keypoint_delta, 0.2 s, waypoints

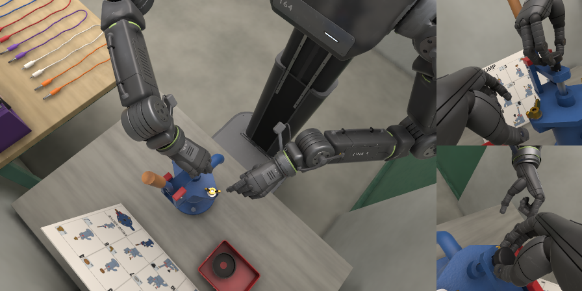R 6 660 223, -1 100 0, 92 1 -38, 22, tips 13 22 104, 20 56 105, 5 57 105, -8 34 51, -18 34 46. L 111 689 188, -51 86 1, 64 37 67, 30, tips 12 -10 105, 12 -69 106, 5 -37 62, -9 -33 55, -18 -33 50. Base. Camera 962, 9 92 38, 100 -9 0

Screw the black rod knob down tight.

R499500501535500510468500489t502528489i498483494m499486494r500501497l500500497 L500500500502501504497498498t500500500i500499500m500500500r500500500l500500500 B500500500
